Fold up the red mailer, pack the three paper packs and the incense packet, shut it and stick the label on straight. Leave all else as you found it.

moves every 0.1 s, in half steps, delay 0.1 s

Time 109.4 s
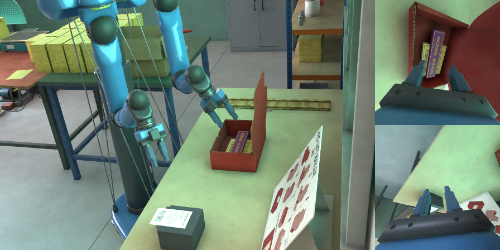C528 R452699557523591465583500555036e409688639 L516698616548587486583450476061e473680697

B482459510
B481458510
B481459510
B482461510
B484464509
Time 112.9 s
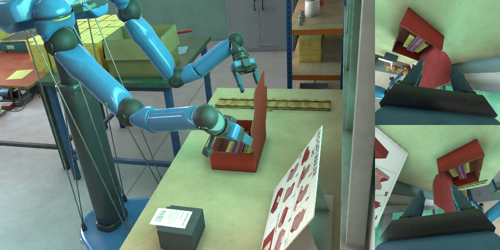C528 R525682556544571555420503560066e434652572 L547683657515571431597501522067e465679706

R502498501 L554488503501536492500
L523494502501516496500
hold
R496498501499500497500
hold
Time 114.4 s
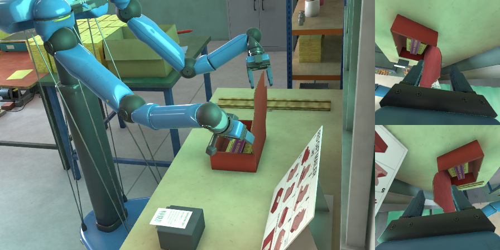C528 R525681556542571556418503557066e436649571 L556681657503571430600497501067e481669706

R507516522 L493516478
R515530542 L487528459
R520534550 L486534450500498500500
R519532547500500500460 L487530453500498500460
R511518529500500500460 L491520471500500500460
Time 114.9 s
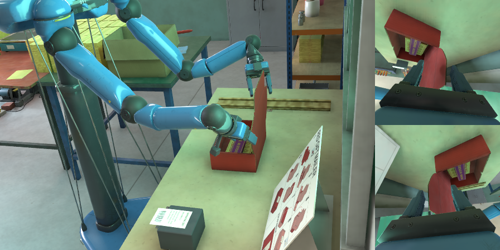C528 R528687565542571556418503557066e436652575 L554688648503571430600497502067e478671703

R501504509500500500460 L496504492501500498460
hold
R498500499500500500460 L500498500500500500460
R500500500500500500460 L500500500500500500460
R500500500500500500468 L500500500500500500468
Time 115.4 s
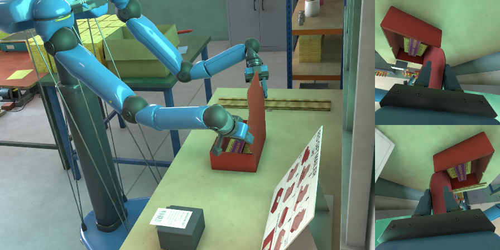C528 R529689568542571556418503557024e437653577 L553689646504571430600497502025e477672701

hold
hold
L499498502
R498498499500504500500 L499498502498496499500
R492500505501522498500 L491498501499478497500
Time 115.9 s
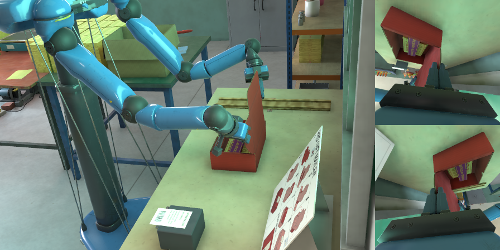C528 R529689568542571556418503557006e437653577 L553689646503571430600497502006e477672701

R485500512501542496500 L481498499497458497500
R481500517501552496500 L474500497497448497500
R482500521501558498500 L473500492498442499500
R485500524503562499500 L474500489497438501500
R489500526503564499500 L476502485496438501500
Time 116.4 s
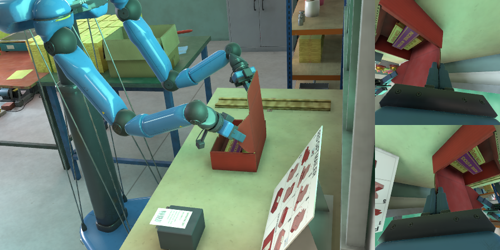C528 R525689572564570533451504587006e423670588 L548689645535570437589496545006e460681702

R492502527503562497500 L479502482496440499500
R494502528502560494500 L479502482496440499500
R495502526502556494500 L482502480493444495500
R495502526501554492500 L482504480492446493500
R496504524502550488500 L483506481492450493500
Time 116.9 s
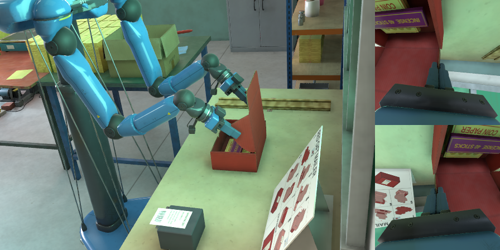C528 R523690579575566494507502600006e410681603 L542690641566566464550498587006e444686700

R496506522501544485500 L485506484491458490500
R495508519500536483500 L485510488490466486500
R492510516499528480500 L484512492489472483500
R487514512496516475500 L482516498489482479500
R482518508494506470500 L480520503489494471500
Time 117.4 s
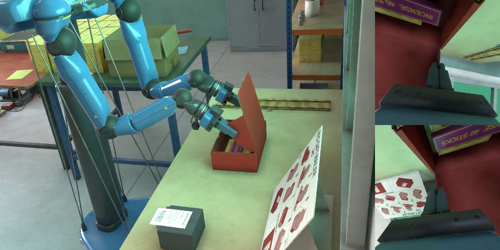C528 R521692584578553467541497591006e401685612 L538692637583553484517503599006e437687700

R479522505489498466500 L480524508492502465500
R478526503486494463500 L481528512492506463500
R480526501486494467500 L483528511493506466500
R487520500488496474500 L489524507495504473500
R490518498490498479500 L492520505497502478500
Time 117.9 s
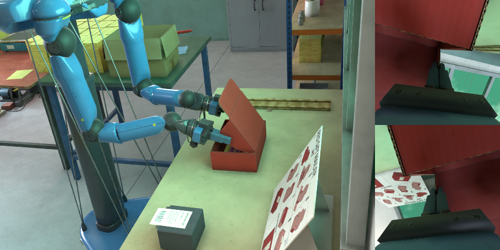C528 R516699585591523465537495593006e384688614 L533698639595522478521505598006e425689711

R492516499492498482500 L493520506499502480500
R495510502496498488500 L494514504498502487500
hold
R500498500500500500500
R500498500
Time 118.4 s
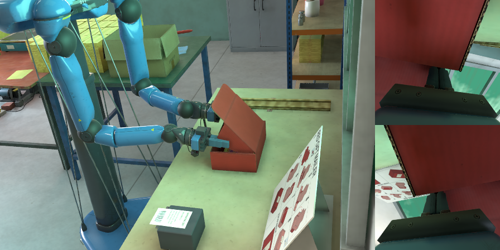C528 R515702585594510466534495594006e381688615 L532702640596510475524504597006e422688714

L502502501500500500516
hold
hold
hold
L499498502501498503500
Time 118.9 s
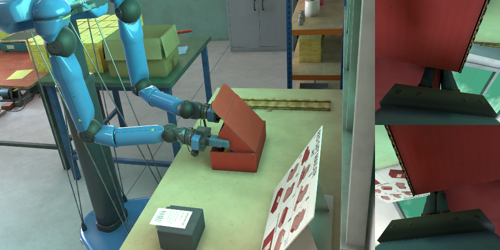C528 R515702585594511466534495594006e381688615 L532702639596510475525504597022e422688714

L491492507505500515500
L481486512509504527500
L476484513514506533500
L474482514510504538538
L470472523501500545500
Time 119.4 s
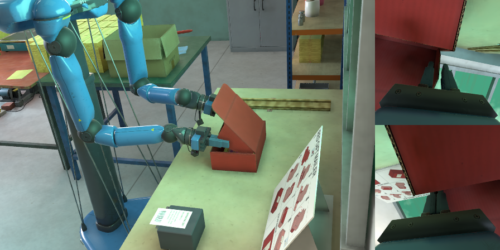C528 R515702585594511466534495594006e381688615 L527699642591532475526502597022e421688716

L471462532486496550500
L477458534471488549500
L484456539462478546500
L487454540458474546500
L491452535456474546500
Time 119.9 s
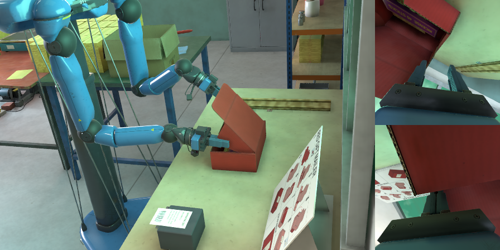C528 R515702585594511467534495594006e381688615 L521688651572563471509533594060e422688713

L500450523458476546500
L511448504458474546500
L527444480458474546500
L535442462458474546500
L541440453458474544500
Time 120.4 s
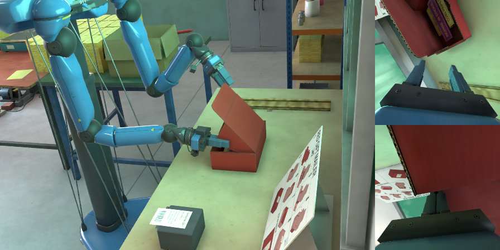C528 R515702585594511466534495594006e381688615 L523673652550575456467563570060e440687703

L540442449458476544500
L532446441458478544500
L519456430463480538500
L497478409473484526500
L478496392480490518500
